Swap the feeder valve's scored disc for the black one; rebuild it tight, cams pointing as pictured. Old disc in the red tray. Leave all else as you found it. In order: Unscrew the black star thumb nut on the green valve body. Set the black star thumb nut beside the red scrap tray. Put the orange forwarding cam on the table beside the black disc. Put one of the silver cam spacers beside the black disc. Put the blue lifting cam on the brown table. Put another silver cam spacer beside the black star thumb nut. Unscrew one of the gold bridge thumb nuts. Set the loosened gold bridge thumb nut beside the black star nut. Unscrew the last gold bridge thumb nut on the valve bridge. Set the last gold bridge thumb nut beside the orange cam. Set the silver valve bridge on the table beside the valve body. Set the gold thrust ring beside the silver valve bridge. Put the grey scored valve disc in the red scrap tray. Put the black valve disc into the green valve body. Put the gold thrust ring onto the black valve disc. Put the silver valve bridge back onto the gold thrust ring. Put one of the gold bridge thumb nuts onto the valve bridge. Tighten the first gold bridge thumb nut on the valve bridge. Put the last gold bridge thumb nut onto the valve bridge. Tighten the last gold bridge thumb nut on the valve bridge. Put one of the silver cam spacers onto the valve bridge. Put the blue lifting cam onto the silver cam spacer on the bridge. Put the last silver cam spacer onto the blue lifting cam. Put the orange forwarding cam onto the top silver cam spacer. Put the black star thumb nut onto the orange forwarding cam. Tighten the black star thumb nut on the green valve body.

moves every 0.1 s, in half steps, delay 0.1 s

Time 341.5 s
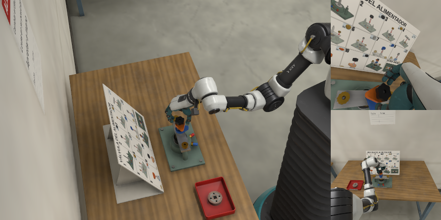C548 R500842550500600501400500507048t515515624i524578625m506578626r490541563l478539557e592829574

R502496498498388500500r500500502
R504496497498386498500r500500502l500500501
R504496499500386498500
R502496500498388498500r500499501
R500496500498388498500
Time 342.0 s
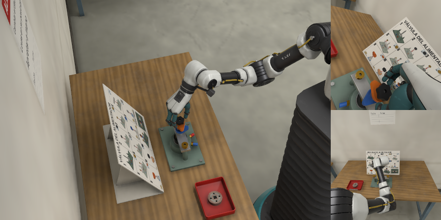C548 R501842549500600501438501421048t515515624i524578625m506578626r490541565l479539559e583818595

R500496500498388498500
R500496500498388498500
R502496498500396498500
R504494497500408500500t500504500i500496500m500496500
R506494497500440500500t500512500i500488500m500487500
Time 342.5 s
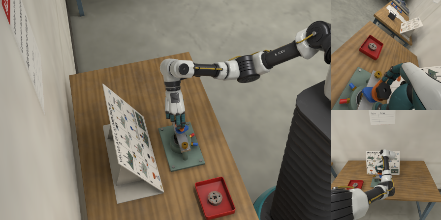C548 R500842549500600500526500403048t515515624i524578625m506578626r490540566l479539559e567805580

Ri500488500
Rt500502500i499498500m500498499
Rt501513497i499495498m500496497r500500499l500500499
R502496502502526500500t503526492i498488496m500489495r500500497l501500497
R502496500500556500500t504534488i498483495m500484494
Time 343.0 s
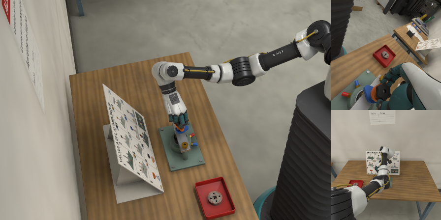C548 R500842549500600500543500410032t514524624i524571625m506570625r490540565l478539559e565804579

R504496501500586500500t504531488i498483495r500500497
R504494499500604500500t504533488i498481495m499483494r500500497l501501497
R506494499500612500500t505532488
R504494497498610502500r500500497
R504496497498612502500t507531488m500484494r500501497l500500498
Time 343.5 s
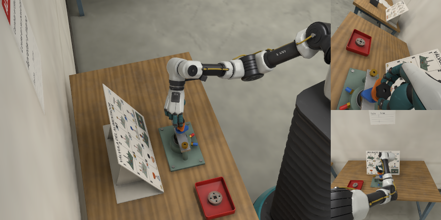C548 R500842550501600501465501406028t512526624i525569625m505568625r490540561l479540554e581816595

R504494497500614502500t507529490i497483495m500486495l500500498
R504494497500614502500t507528490i497485495m501487495r500501497
R503494495500614502500t506526492i497485496m500488496l500501498
R501494496500614502500t506525492i497486496m500489496r500501498
R501494496502614500500t506524492
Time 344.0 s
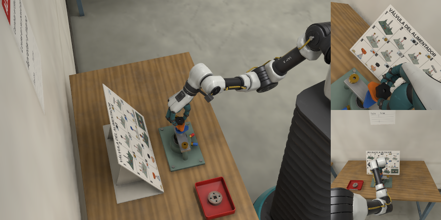C548 R501842550500600499403500477029t513525624i525569625m506568625r490541557l479540552e592828579

R501494496502616500500r499502499l500501499
R501494496502618500500m500490496
R501494496502618500500t505525492m500489496l500501500
R499494496502616500500t505527491i498485496
R500494498502608500500t506528491m500488496
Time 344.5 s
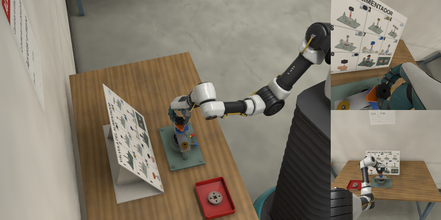C548 R501842550500600499427501569029t514525624i524569625m505568625r490543556l478542551e588824553

R500494498502594500500
R500494498502566500500
R500494498502532500500
hold
hold
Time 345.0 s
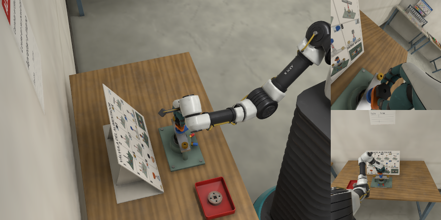C548 R501842549500600500477500597029t513525624i524569625m505567625r490543556l478542551e580817546

Rt507525492i498486496m501490496
Rt503513497i499493498m500495498
R500496498500494500500t500499500i500501500m499500500
R500496498500468500500t500498500i500503500m499502500
R500496498500438500500t500496500i500504500m500504500
R502496498500408500500t501492500i500509500m501510500r500499502l500499502
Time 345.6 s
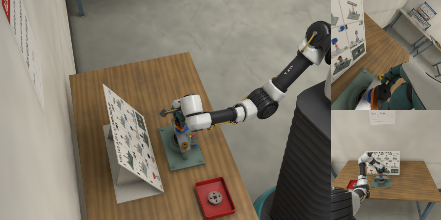C548 R500842549500600500458500591035t513521624i524572625m504570625r490543556l478542551e584820549

R504496499500394500500t502492500i500507500m502510500r500499504
R504496501500386502500t502495500i499504500m501506500r501497505l501498505
R504494499500384502500t501499500r500499506l501499503
R504496499500384500500t500501500m500499500r500500504l501498504
R504496497500386500500r500501504l501498503
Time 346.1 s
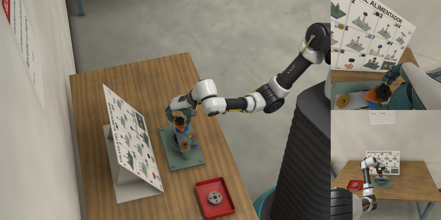C548 R500842550500600500402500518049t515515624i524578625m506579625r490541563l479540556e592829568

R502498498500386500500t500501500r500500502
R502496498500388500500r500500502l500500502
R504496499498386498500r500499501
R504496499498386498500
R502496500498388498500
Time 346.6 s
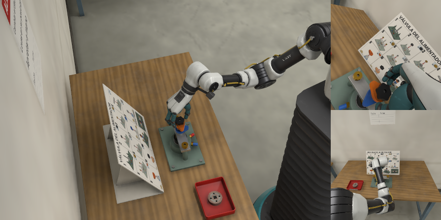C548 R501842550500600501431501428048t515515624i523578625m506578625r490540566l479539559e586820594

R500496500498390498500
R500496500498388498500
R500496500498386498500
R502496498500394500500
R503494495500408500500t500503500i500497500m500496500
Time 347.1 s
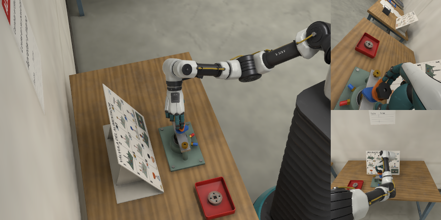C548 R500842550499600500519500402048t515515624i523578625m506578625r490540566l479539559e569808585

R506494497500440498500t500512500i500488500m500488500
R506494499500474498500i500488500m500488500
Rt500502500i500499500m500499500
Rt501512497i499495498m500496497r500500499l500501499
R502496502502526500500t503525492i499489496m500490495r500500497l501501498
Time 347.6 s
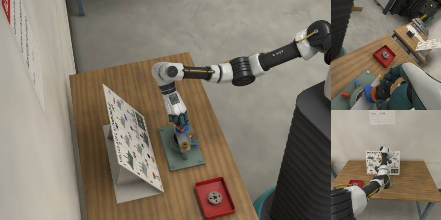C548 R500842549500600499544499410033t515523624i523572625m506571625r490540566l478539559e564803577

R502496500502558500500t504533488i498483495m500484494l501501497
R504494499500588502500r500500497
R504494499498604502500t504532489i498481495m499483494r500500497l500500498
R504494499498610500500m499483494r500500497l500500498
R504494497498612500500r500500497l500500498
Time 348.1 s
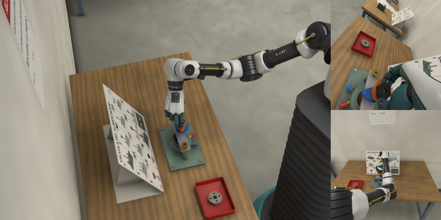C548 R500842550500600500474500403029t513526624i525570625m506569625r490540561l479540555e578814594

R504494497500612502500t506532488i497482495r500500497l500501498
R503494495500614502500
R501494496500616502500t507530489i497483495m500485495r500501498l500501498
R502494498500612502500
R502494498500612502500
